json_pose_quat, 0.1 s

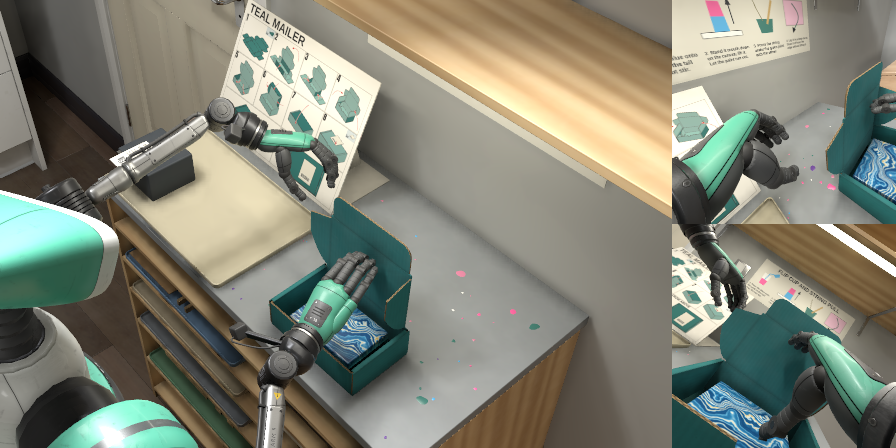R 568 15 937, 77 21 -60, 58 16 80, 96, tips 15 -24 115, 21 118 117, 4 119 118, -12 119 114, -28 114 95. L 670 216 990, 5 -57 -82, -86 40 -33, 43, tips 15 -18 125, 21 -76 125, 4 -76 126, -13 -77 122, -27 -79 110. Base. Camera -104 -717 2083, 47 53 -70, 75 -66 1
{"right": {"position": [0.568, 0.015, 0.937], "rotation": [0.270, 0.542, 0.713, 0.355], "gripper": 0.096, "thumb": [0.015, -0.024, 0.115], "index": [0.021, 0.118, 0.117], "middle": [0.004, 0.119, 0.118], "ring": [-0.012, 0.119, 0.114], "little": [-0.028, 0.114, 0.095]}, "left": {"position": [0.670, 0.216, 0.990], "rotation": [0.129, 0.476, -0.826, 0.271], "gripper": 0.043, "thumb": [0.015, -0.018, 0.125], "index": [0.021, -0.076, 0.125], "middle": [0.004, -0.076, 0.126], "ring": [-0.013, -0.077, 0.122], "little": [-0.027, -0.079, 0.110]}, "base": [0.000, 0.000, 0.000]}

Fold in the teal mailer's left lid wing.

{"right": {"position": [0.572, 0.015, 0.922], "rotation": [0.275, 0.541, 0.710, 0.358], "thumb": [0.014, -0.024, 0.116], "middle": [0.004, 0.119, 0.117], "little": [-0.028, 0.116, 0.093]}, "left": {"position": [0.674, 0.171, 0.987], "rotation": [0.135, 0.458, -0.837, 0.268], "middle": [0.005, -0.077, 0.125]}}
